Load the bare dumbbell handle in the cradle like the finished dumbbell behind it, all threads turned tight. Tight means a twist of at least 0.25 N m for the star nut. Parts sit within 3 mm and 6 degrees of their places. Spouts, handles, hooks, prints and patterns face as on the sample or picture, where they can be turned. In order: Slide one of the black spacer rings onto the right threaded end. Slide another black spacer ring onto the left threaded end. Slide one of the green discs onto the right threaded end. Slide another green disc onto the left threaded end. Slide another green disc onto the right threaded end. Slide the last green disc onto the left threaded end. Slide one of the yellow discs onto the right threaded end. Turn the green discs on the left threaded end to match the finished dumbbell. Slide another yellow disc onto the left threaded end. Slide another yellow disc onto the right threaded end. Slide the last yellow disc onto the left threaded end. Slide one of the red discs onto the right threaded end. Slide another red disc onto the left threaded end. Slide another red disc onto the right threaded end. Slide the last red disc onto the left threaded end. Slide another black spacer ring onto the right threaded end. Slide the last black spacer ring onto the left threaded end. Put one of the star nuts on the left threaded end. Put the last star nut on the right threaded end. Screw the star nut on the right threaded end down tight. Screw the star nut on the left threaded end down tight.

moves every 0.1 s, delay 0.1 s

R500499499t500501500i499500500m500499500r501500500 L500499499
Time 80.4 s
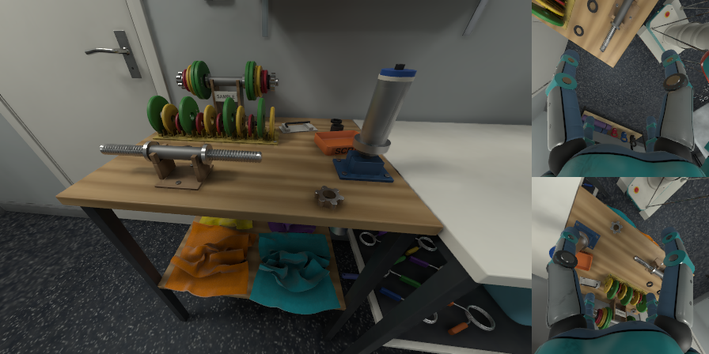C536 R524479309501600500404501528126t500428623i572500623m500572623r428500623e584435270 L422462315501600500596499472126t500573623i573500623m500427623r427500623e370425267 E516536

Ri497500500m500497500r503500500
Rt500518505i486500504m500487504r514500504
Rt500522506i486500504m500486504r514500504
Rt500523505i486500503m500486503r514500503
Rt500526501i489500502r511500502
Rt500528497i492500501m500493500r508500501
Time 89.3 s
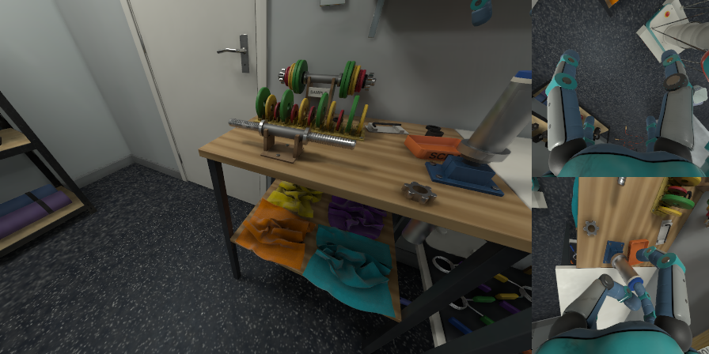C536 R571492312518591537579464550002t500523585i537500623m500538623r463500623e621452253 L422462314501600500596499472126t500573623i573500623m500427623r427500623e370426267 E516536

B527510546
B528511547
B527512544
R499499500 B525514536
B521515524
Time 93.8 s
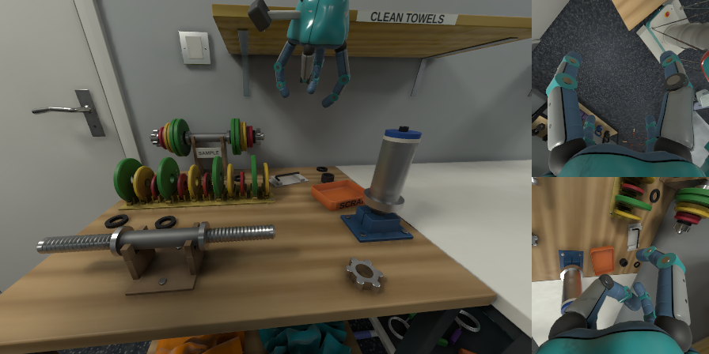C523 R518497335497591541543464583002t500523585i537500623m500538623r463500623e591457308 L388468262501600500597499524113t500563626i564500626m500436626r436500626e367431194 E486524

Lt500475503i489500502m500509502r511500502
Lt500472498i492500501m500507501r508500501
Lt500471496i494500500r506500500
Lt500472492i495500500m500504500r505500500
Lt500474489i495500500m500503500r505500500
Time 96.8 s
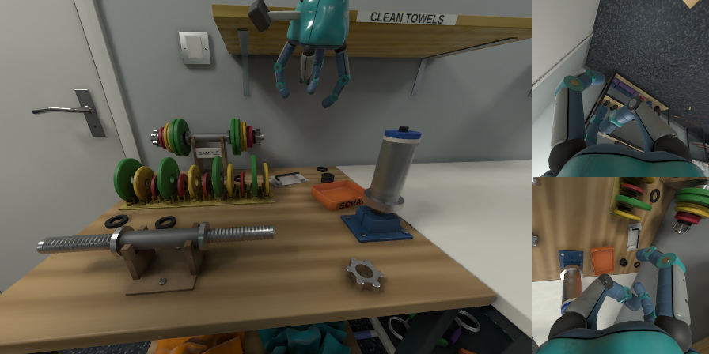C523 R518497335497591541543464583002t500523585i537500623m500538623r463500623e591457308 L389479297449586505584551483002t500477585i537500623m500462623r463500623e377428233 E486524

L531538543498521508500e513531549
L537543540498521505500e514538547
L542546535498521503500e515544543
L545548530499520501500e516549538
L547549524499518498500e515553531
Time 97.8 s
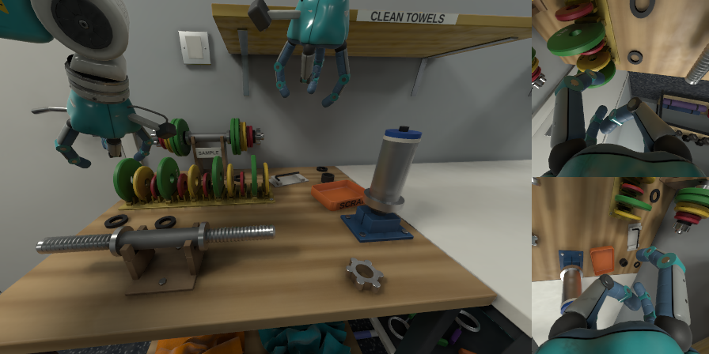C523 R518497335497591541543464583002t500523585i537500623m500538623r463500623e591457308 L434528326461586532558550435002t500477585i537500623m500462623r463500623e395477268 E486524

L530524499501505494500e512534502
L524518498500504495500e510528500
L517513498500503496500e510523500
L511509498500502498500e506516499
L506504499500501499500
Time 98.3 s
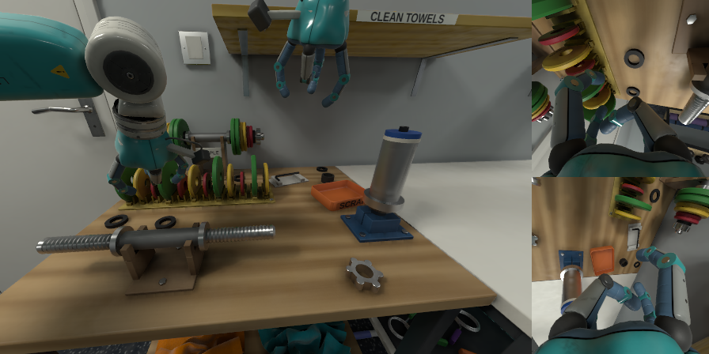C523 R518497335497591541543464583002t500523585i537500623m500538623r463500623e591457308 L446538325470589535557546432002t500477585i537500623m500462623r463500623e401491269 E486524

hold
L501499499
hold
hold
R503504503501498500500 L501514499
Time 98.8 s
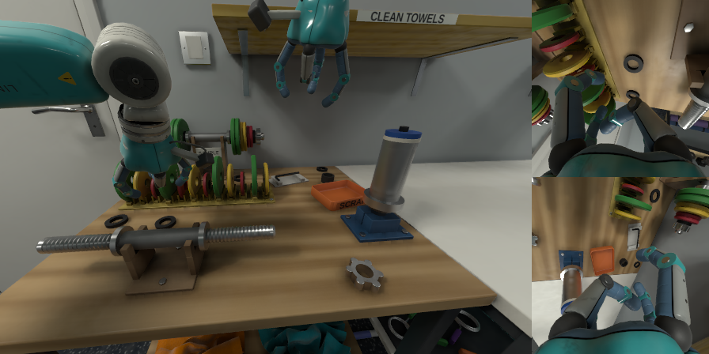C523 R518497335497591541543464583002t500523585i537500623m500538623r463500623e591457308 L447538326471589535557545431002t500477585i537500623m500462623r463500623e401492269 E486524

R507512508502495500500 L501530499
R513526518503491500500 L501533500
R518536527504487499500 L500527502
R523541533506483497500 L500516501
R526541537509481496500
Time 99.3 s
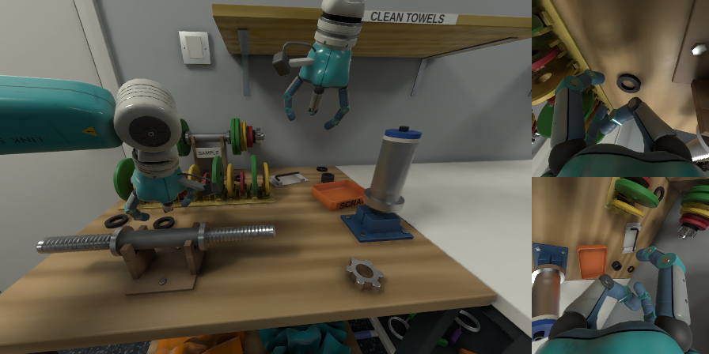C523 R525513347490588546524457587002t500523585i537500623m500538623r463500623e601466306 L447553326471589535557545431002t500477585i537500623m500462623r463500623e403498267 E486524

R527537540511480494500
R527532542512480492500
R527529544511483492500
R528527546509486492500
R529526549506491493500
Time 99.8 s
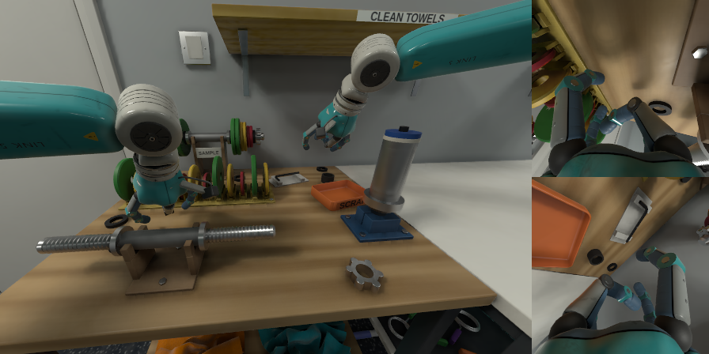C523 R541532371484580558489440579002t500523585i537500623m500538623r463500623e609475302 L447553326471589535557545431002t500477585i537500623m500462623r463500623e403498267 E486524

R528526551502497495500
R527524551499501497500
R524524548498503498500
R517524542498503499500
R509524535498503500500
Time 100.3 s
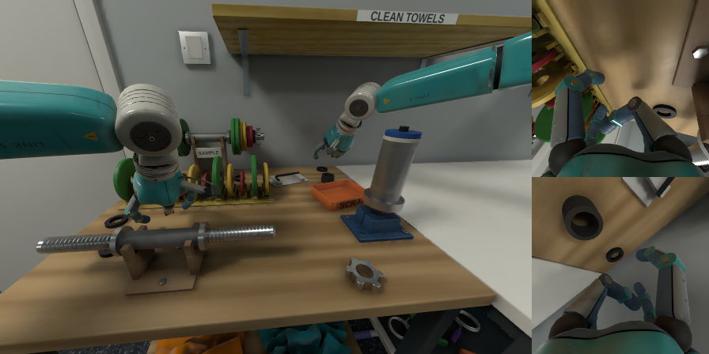C523 R554547399489581557485442580002t500523585i537500623m500538623r463500623e595484307 L447553326471589535557545431002t500477585i537500623m500462623r463500623e403498267 E486524

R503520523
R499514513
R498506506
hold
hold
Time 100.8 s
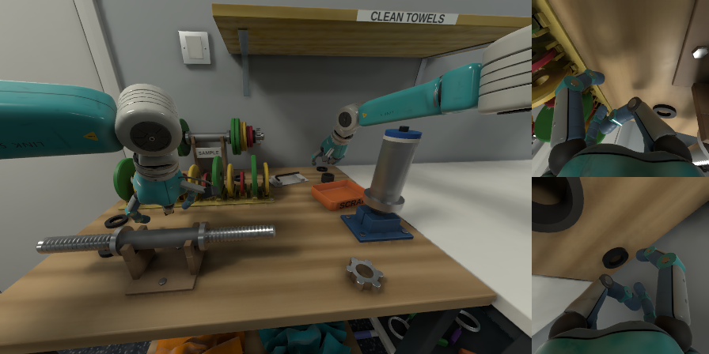C523 R555554406490582556486443581002t500523585i537500623m500538623r463500623e582490309 L447553326471589535557545431002t500477585i537500623m500462623r463500623e403498267 E486524

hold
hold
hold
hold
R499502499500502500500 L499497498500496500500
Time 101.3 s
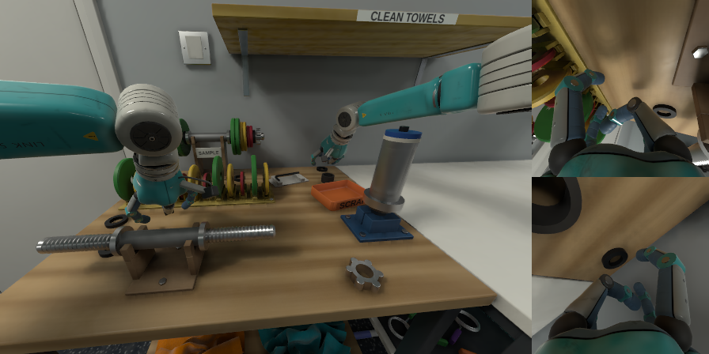C523 R555554406490582557486443581002t500523585i537500623m500538623r463500623e582490309 L447553326471589535557545431002t500477585i537500623m500462623r463500623e403498267 E486524

R499507499500504500500 L497495497500489500500
R499509499 L494493495499480501500
R500508499 L492491493498473502500e513493508
L492490491499469502500e512482511
R501500499 L491490491499468501500e509476511
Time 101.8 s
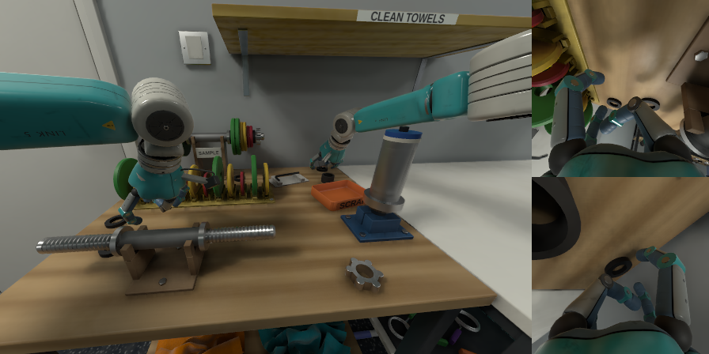C523 R555558406492582557489443581002t500523585i537500623m500538623r463500623e579493309 L443550323458589519579546458002t500477585i537500623m500462623r463500623e408495270 E486524

L490490492499468501500e508476509
L490490492500469500500e506476508
L491491491501469500500e502476505
L491492491501468500500e502477504
L490492493501468499500e501480503
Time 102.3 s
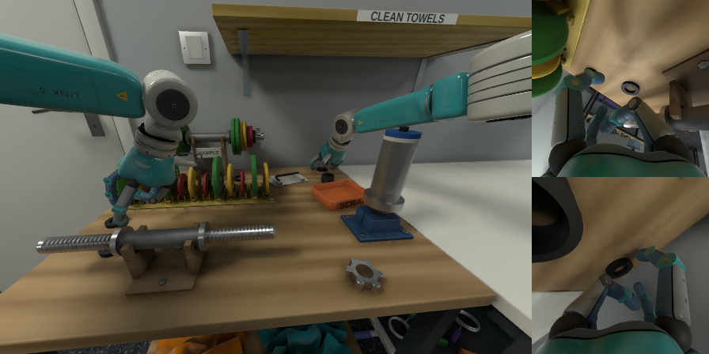C523 R555558406492582557489443581002t500523585i537500623m500538623r463500623e579493309 L438546318455589492588546511002t500477585i537500623m500462623r463500623e410481274 E486524

L489493495501468499500e499490501
L489496496501469500500e499495500
L489500498501470500500e499497500
R500498499 L489502500501471500500e500501500
L489505499501473501500
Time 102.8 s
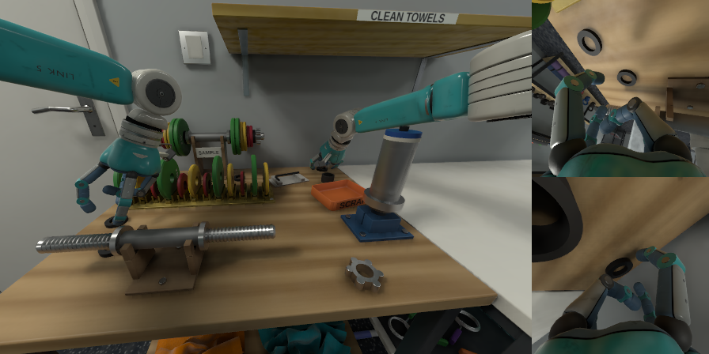C523 R555558406492582557489443581002t500523585i537500623m500538623r463500623e579493309 L432545316467589470567545559002t500477585i537500623m500462623r463500623e410478275 E486524

L492510493500480501500
L495516488500487500500
L498515488
L500511489500498500500
L501505493
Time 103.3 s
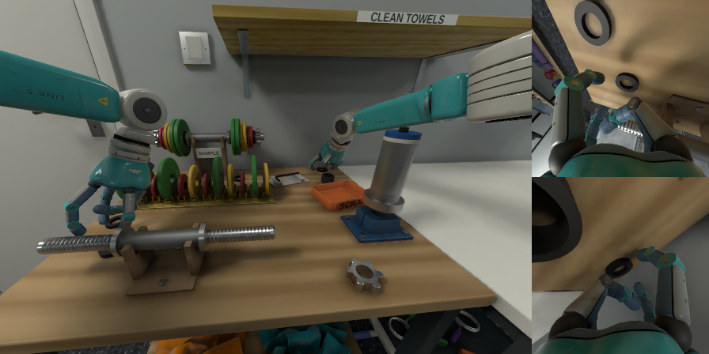C523 R555558406492582557489443581002t500523585i537500623m500538623r463500623e579493309 L430553311474589463552545573002t500477585i537500623m500462623r463500623e406483273 E486524

L501501497
hold
hold
hold
hold
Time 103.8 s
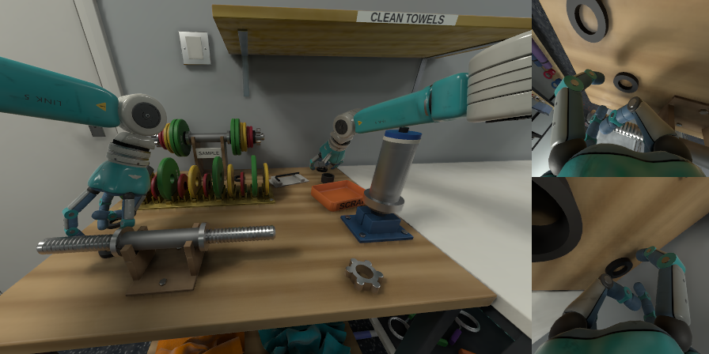C523 R555558406492582557489443581002t500523585i537500623m500538623r463500623e579493309 L430553311474589463552545573002t500477585i537500623m500462623r463500623e406484272 E486524

hold
hold
Ri491500500r509500500
Ri494500502r506500502
Ri489500499r511500499
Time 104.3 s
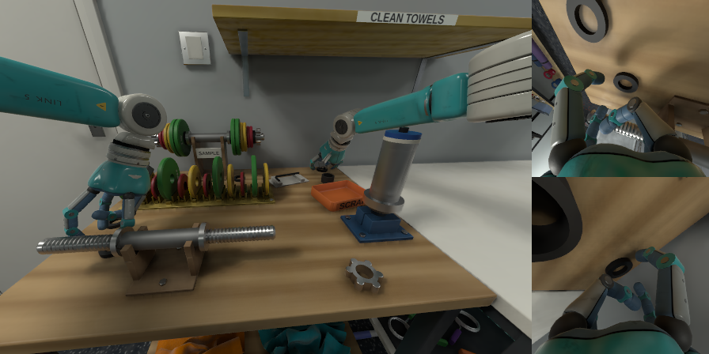C523 R555558406492582557489443581002t500523585i532500624m500538623r468500624e579493309 L430553311474589463552545573002t500477585i537500623m500462623r463500623e406484272 E486524

Ri489500498r511500498
Ri487500497r513500497
Ri489500497r511500497
Ri489500497r511500497
Ri488500495r512500495
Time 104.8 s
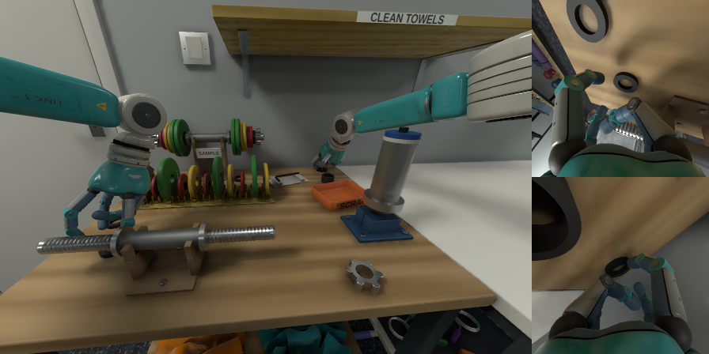C523 R555558406492582557489443581002t500523585i522500622m500538623r479500622e579493309 L430553311474589463552545573002t500477585i537500623m500462623r463500623e406484273 E486524

Ri488500495r512500495
hold
hold
hold
R501494499 L501501498500501500500
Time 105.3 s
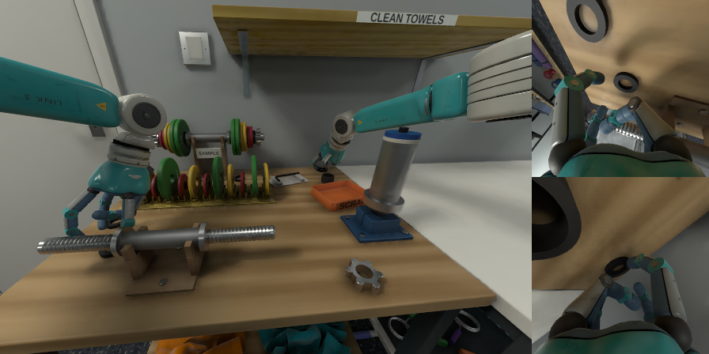C523 R555558406492582557489443581002t500523585i521500622m500538623r479500622e579493309 L430553311474589463552545573002t500477585i537500623m500462623r463500623e406484273 E486524

R501487497 L501503498
R500476489 L501504497500502501500
R497470477499501503500 L501505497501502501500
R489471465498502509500 L502506497501502500500
R478474456497503514500 L502506497500501500500
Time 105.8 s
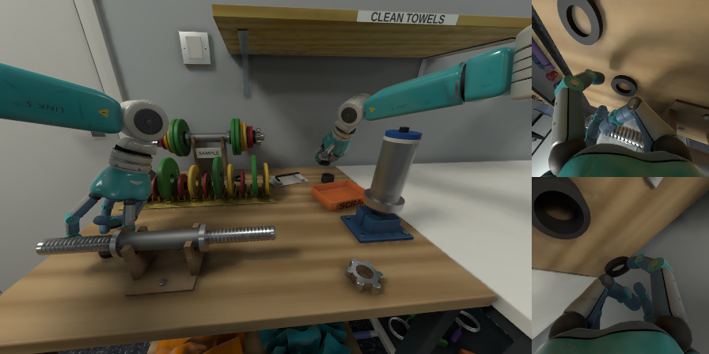C523 R553547397488582556494443582002t500523585i521500622m500538623r479500622e595484307 L430556310473589464554545571002t500477585i537500623m500462623r465500623e406485272 E486524

R471476451495504517500 L502506498r498500500
R469477449494505518500 L502504498r496500500
R469480448492506517500 L501502498r495500500
R470485446490507516500 Lr494500500
R472490444488509515500 L501499499
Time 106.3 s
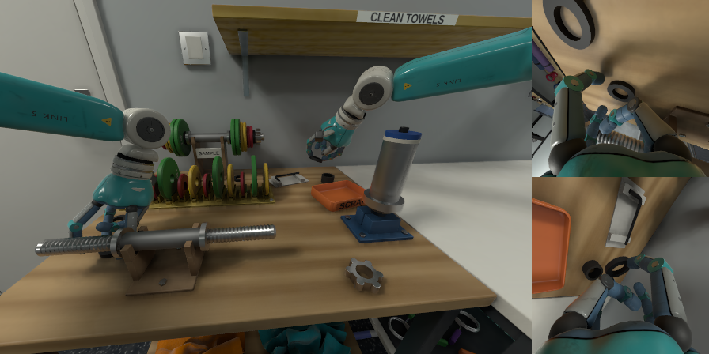C523 R536536369468582548519456588002t500523585i521500622m500538623r479500622e610478301 L430559310473589464554545571002t500477585i537500623m500462623r463500623e407486272 E486524

R474493442486510514500
R476497440483511512500 Lr497500501
R477500440482512511500 Lr499500501
R480503443481512512500 Lr501500500
R482504448481512513500e505508496 Lr504500499
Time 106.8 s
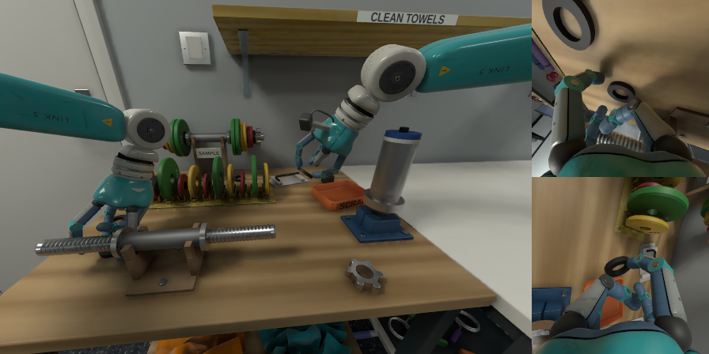C523 R523536337457585530546491589002t500523585i521500622m500538623r479500622e614481298 L430559310473589464554545571002t500477585i537500623m500462623r461500624e407486272 E486524

R486505453482512515500 Lr506500499
R489505458483513517500 Lr505500498
R494506464484513520500 Lr503500499
R496507468485514522500 Lr499500500
R499508472485515523500 Lr497500501
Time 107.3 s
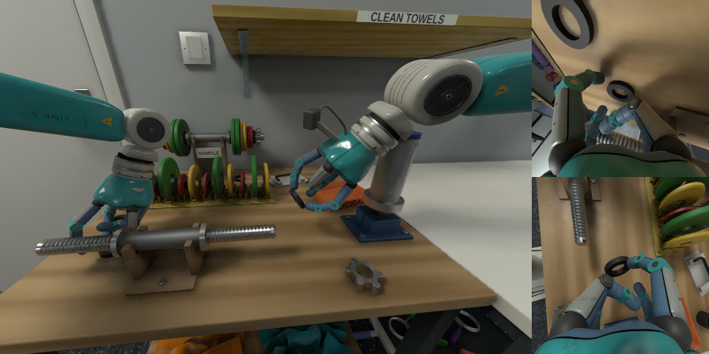C523 R517539315435574518561536571002t500523585i521500622m500538623r479500622e622490290 L430559310473589464554545571002t500477585i537500623m500462623r467500622e407486272 E486524

R500509476486515524500
R499511479488513522500 Lr495500501
R496512481490511519500 Lr494500501
R492512488494507512500 Lr493500500
R491510495498503505500 Lr494500500
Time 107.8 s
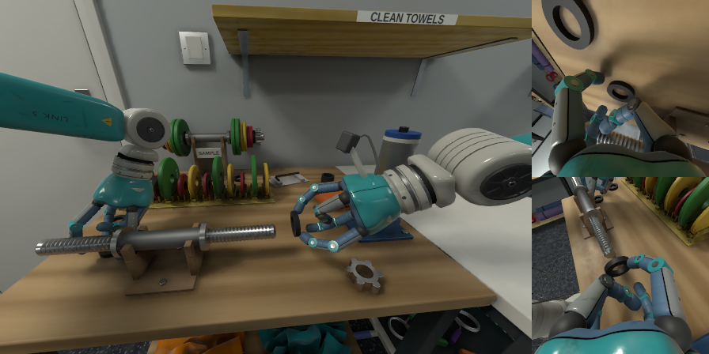C523 R514545304416550521554570546002t500523585i521500622m500538623r479500622e628508274 L430559310473589464554545571002t500477585i537500623m500462623r463500624e407486272 E486524

R494505498 Lr496500499
R499501499 Lr499500499
Lr502500499
Lr504500499
Lr505500499
Lr505500500
Lr503500501
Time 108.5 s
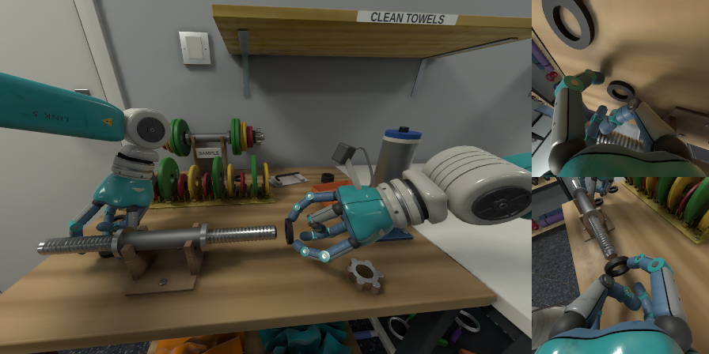C523 R513547304416550522554571546002t500523585i521500622m500538623r479500622e627511274 L430559310473589464554545571002t500477585i537500623m500462623r466500622e407486272 E486524

Lr499500501
hold
Lr497500500
Li492500500r508500500
Li494500502r506500502
Li490500499r510500499
Li489500498r511500497
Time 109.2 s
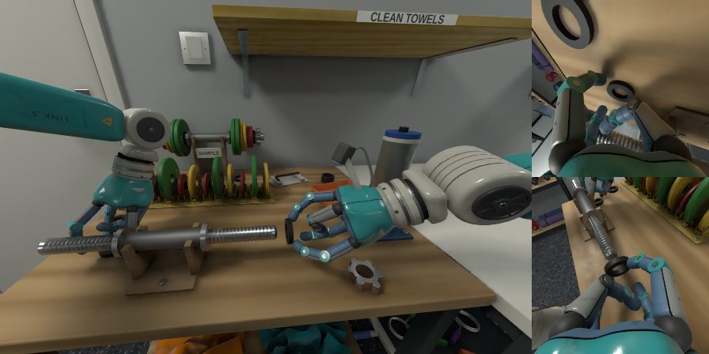C523 R513547304416550522554571546002t500523585i521500622m500538623r479500622e627511274 L430559310473589464554545571002t500477585i532500624m500462623r470500624e407486272 E486524

Li488500497r512500496
Li490500498r510500497
Li490500497r510500497
Li489500497r510500497
Lr510500497
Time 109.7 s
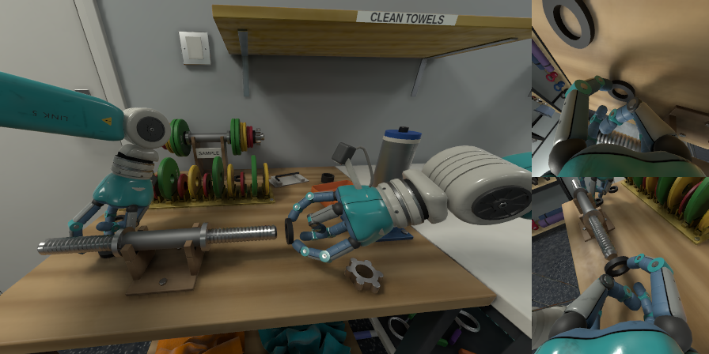C523 R513547304416550522554571546002t500523585i521500622m500538623r479500622e627511274 L430558310472589464554545571002t500477585i523500622m500462623r479500622e407486273 E486524

L500500499
hold
hold
L500495499
L500488500
L499480507500501499500
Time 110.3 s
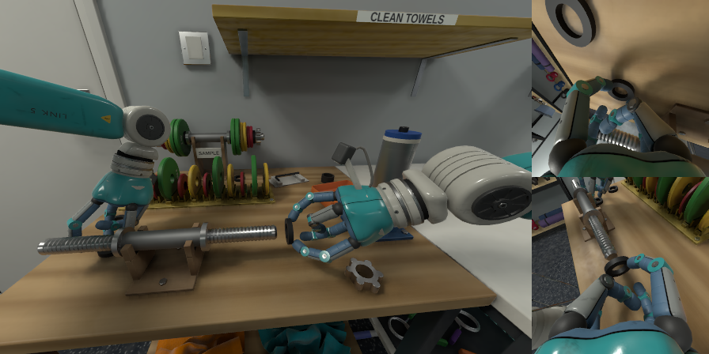C523 R513547304416550522554571546002t500523585i521500622m500538623r479500622e627511274 L430556310472589464554545571002t500477585i523500623m500462623r480500622e406485272 E486524

L497476512501501496500
L494480508503501488500
L490487500504502479500
L487492494506503473500
L487495492507504469500
